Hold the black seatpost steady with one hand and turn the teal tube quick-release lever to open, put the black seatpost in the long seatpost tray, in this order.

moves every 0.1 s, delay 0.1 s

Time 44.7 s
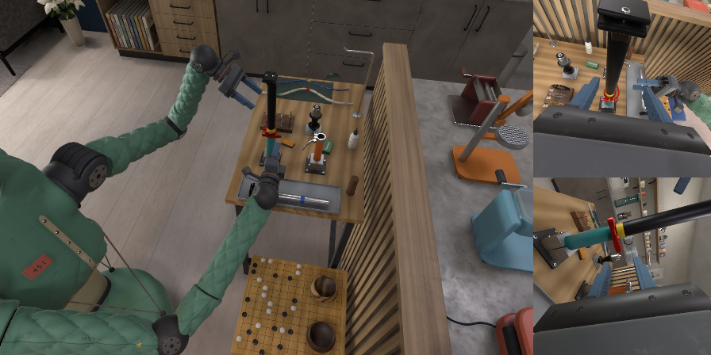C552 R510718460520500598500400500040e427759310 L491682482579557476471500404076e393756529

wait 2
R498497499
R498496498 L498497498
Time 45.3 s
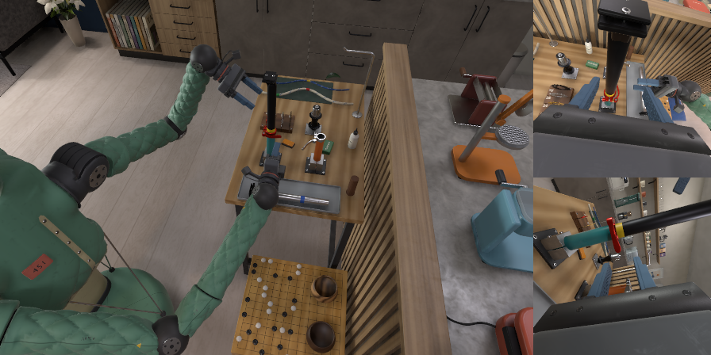C552 R509718460520500598500400500040e427759310 L491682482579557476471500404076e393756529

hold
hold
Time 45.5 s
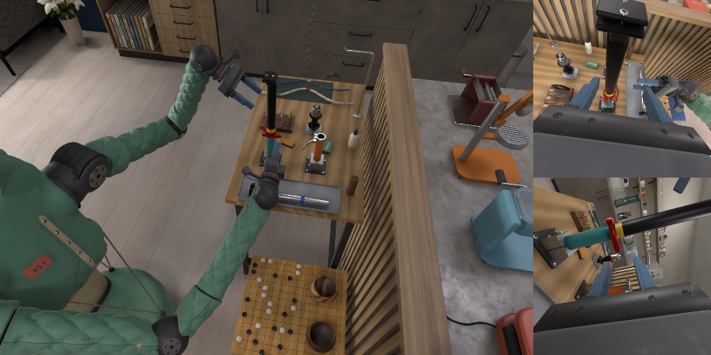C552 R509718459520500598500400500040e427759309 L491682482579557476471500404076e393756529

hold
Re503493500
Re509483493
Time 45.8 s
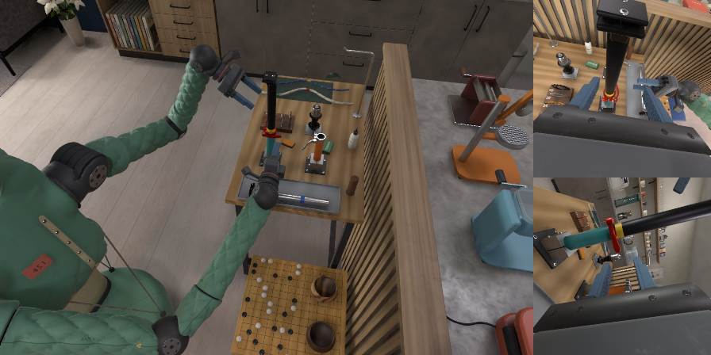C552 R509718460520500598500400500040e428757308 L491682482579557476471500404076e393756529

Re511478490 L499498499
Re511478491
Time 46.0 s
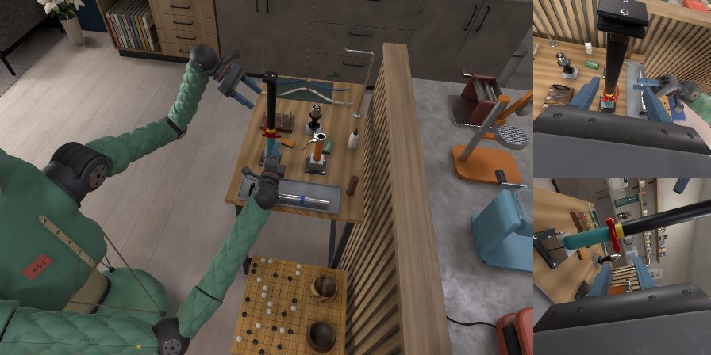C552 R509717460520500598500400500040e431752305 L491682482579557476471500404076e393756529

Re510479493
Re509480495
